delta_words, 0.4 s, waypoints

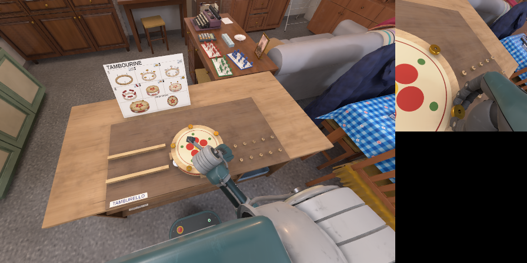R 94 642 261, 0 100 0, 74 0 68, 17, tips 15 30 124, 24 62 125, 6 63 125, -11 43 56, -22 42 51. Base. Camera 722, 0 84 54, 100 0 0

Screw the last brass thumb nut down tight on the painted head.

R right 1 down 1 near 1 tipaway 0 close 13t500501500i500499500m500499500r500500500l500500500 B500500500
